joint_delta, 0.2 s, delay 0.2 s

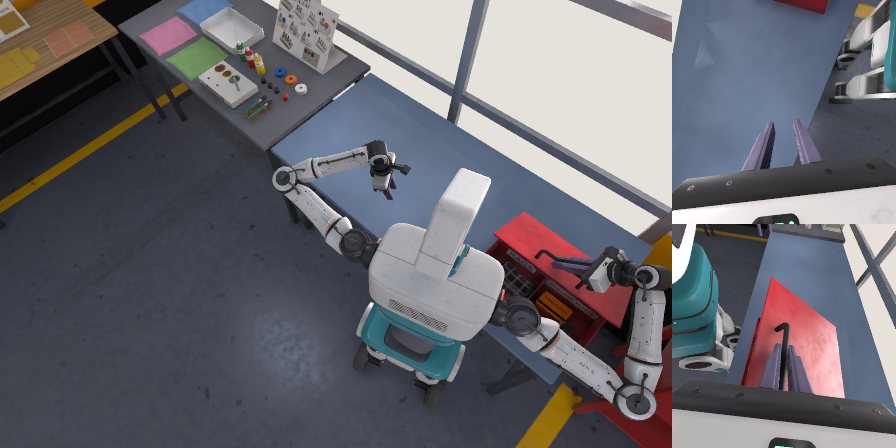R joints 123 108 -95 124 -52 89 -45, 302 -320 309, 23 62 -75, 94 -34 0, 12. L joints 105 74 -83 130 104 -91 -23, 361 256 260, 17 -15 -97, -98 -17 -14, 34. Torso joints 402. Base. Camera -403 -25 1489, 40 29 -87, 46 -88 -8

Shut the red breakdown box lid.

R485564454554484487485496 L501500501498501499499500 T499 B500500500
